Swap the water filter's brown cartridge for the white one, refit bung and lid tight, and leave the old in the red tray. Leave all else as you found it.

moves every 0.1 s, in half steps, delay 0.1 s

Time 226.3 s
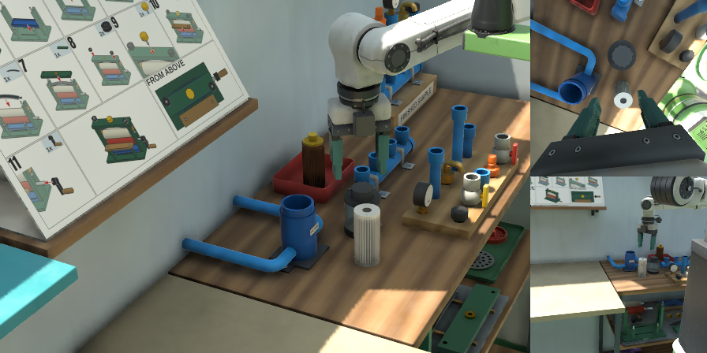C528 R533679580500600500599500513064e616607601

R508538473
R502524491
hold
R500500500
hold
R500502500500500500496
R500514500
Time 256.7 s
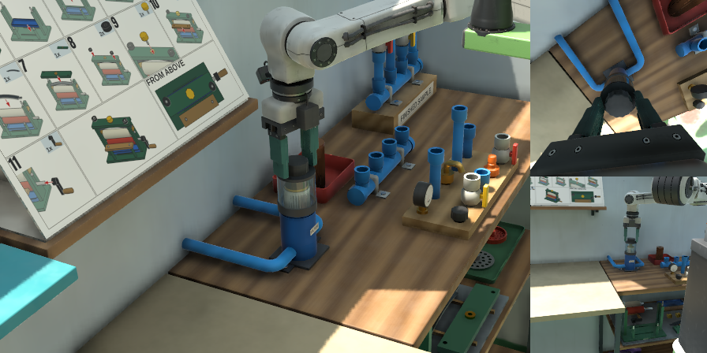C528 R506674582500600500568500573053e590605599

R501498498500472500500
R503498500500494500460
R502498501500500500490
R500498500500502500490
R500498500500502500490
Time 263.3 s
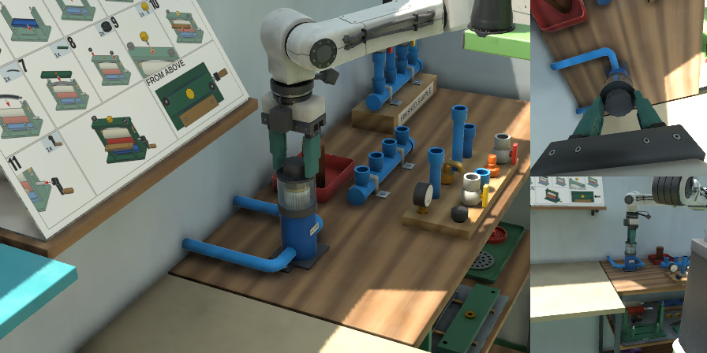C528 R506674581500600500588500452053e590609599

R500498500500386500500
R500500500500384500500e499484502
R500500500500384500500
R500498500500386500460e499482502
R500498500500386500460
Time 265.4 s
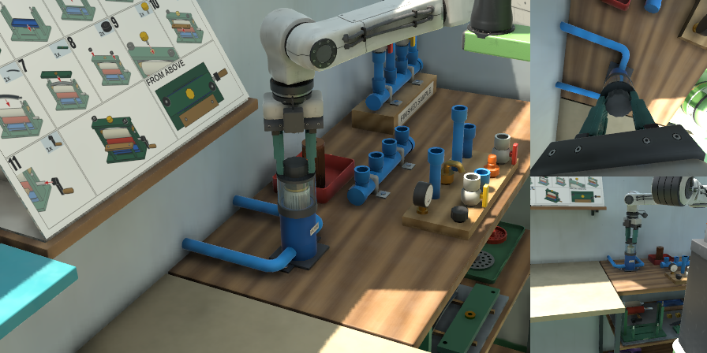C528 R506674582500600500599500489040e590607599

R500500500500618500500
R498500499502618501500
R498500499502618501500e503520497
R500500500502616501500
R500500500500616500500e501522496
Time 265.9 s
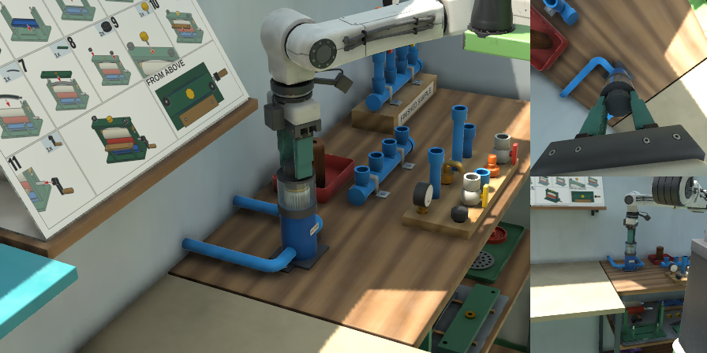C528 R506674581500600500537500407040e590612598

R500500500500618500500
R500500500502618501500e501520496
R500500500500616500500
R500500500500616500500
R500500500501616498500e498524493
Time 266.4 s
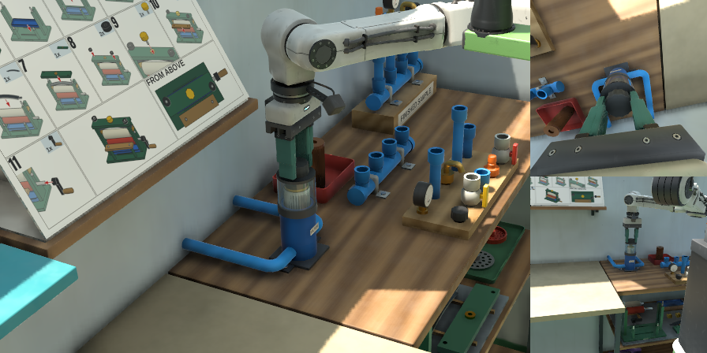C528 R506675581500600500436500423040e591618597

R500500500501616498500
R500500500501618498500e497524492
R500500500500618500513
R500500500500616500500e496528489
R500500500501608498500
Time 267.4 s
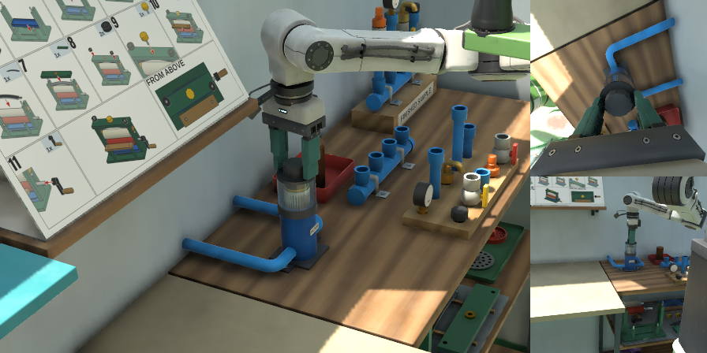C528 R506675582500600500425500566053e590630593

hold
R501500498500460500500e502484507
R501500498500420500500
R500498500500404500500
R500498500500404500500e502472510
R500500500500404500500
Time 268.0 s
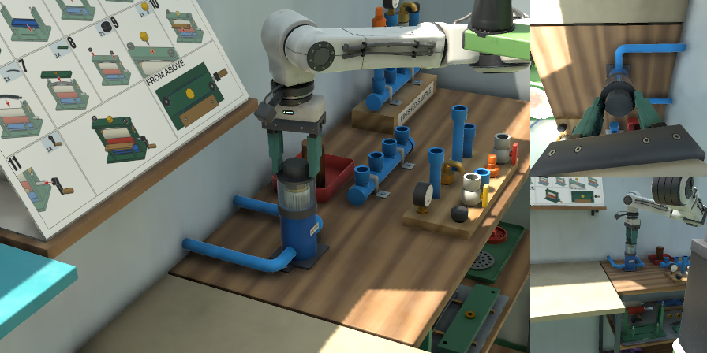C528 R506675581500600500403500525053e590627594

R500500500500404500460
R498500499498404499460e499476507
R500498500500412500460
R500498500500444500460
R500500500500478500460
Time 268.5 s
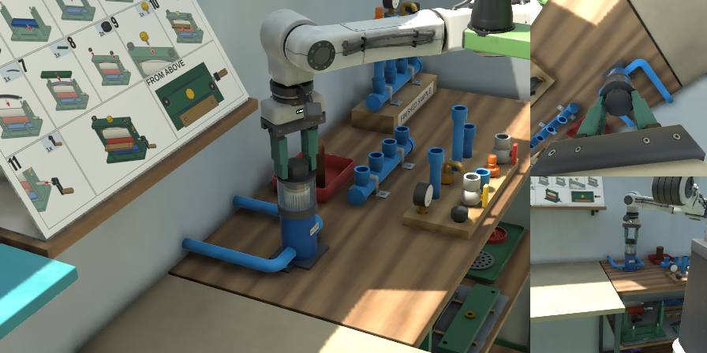C528 R506675582500600500418500443041e591620596

hold
hold
hold
hold
R501500498500512500500
R501500498500524500500
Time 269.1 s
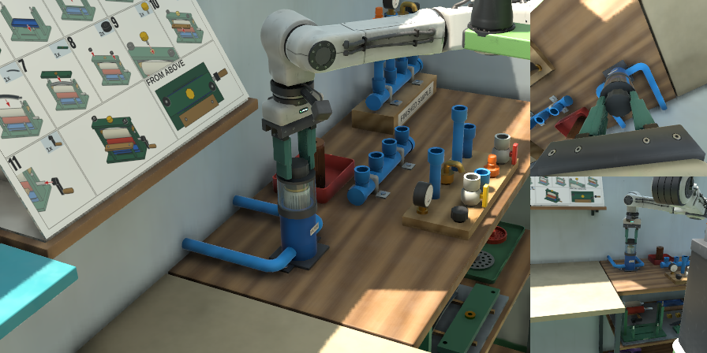C528 R506675582500600500423500436040e591620596

R500500500500530500500e500502500
R500500500500532500500
R500500500500532500500
R500500500500530500500
R500500500500520500500
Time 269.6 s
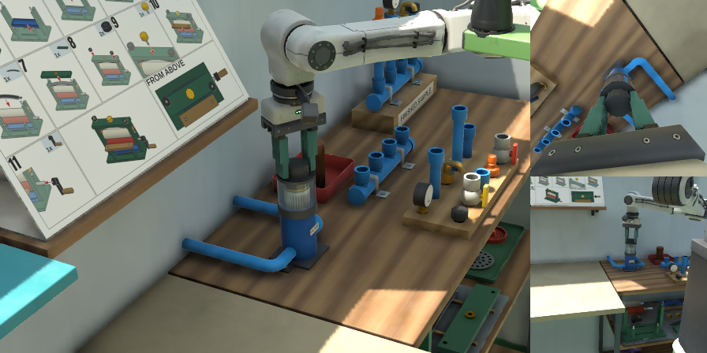C528 R506675582500600500410500457040e591621596

hold
hold
R501500498500504500520
R501500498500502500500
hold
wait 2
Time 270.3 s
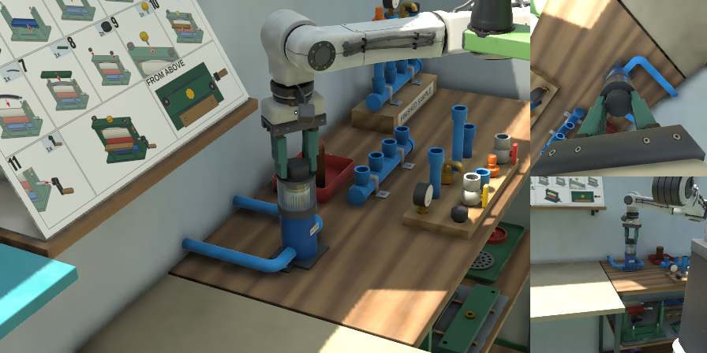C528 R506675581500600500408500461047e591622596

R500498500500500500500
hold
hold
hold
R500482500500500500515
R501460498
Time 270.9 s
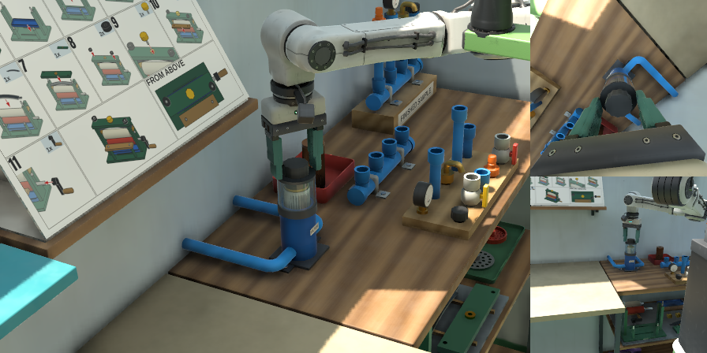C528 R506675581500600500408500462060e591622596

R507434495e502464510
R516422488e509450514
R536432473e527436518
R554454462e541446517
R552474465
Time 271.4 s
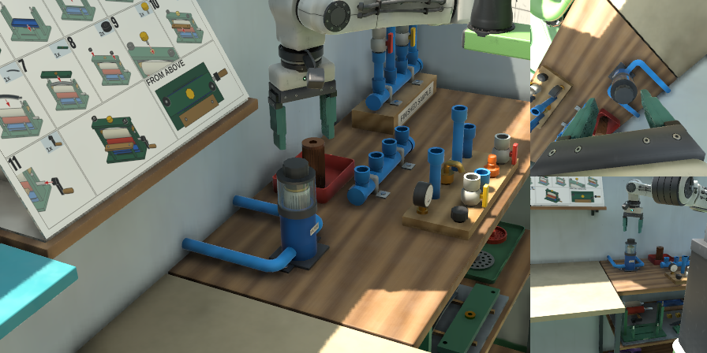C528 R512658578500600501408500462075e593611599

R538490472
R520498486
hold
hold
hold
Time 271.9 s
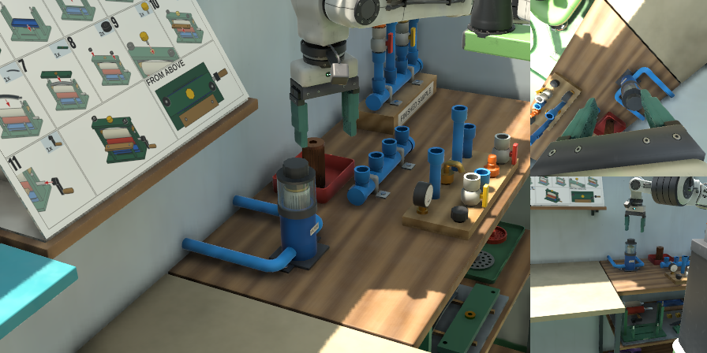C528 R518656573500600500408500462075e599608600

hold
hold
hold
hold
hold
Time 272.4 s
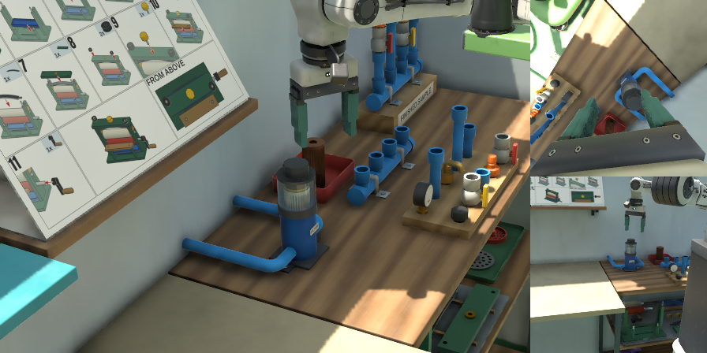C528 R518656573500600500408500462075e599608600

hold
hold
hold
hold
hold
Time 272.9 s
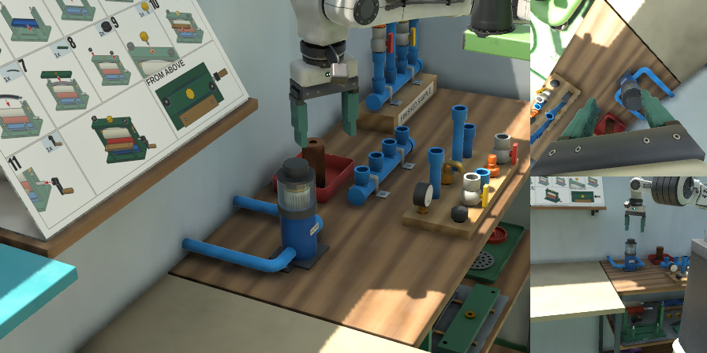C528 R518656573500600500408500462075e599608600

done
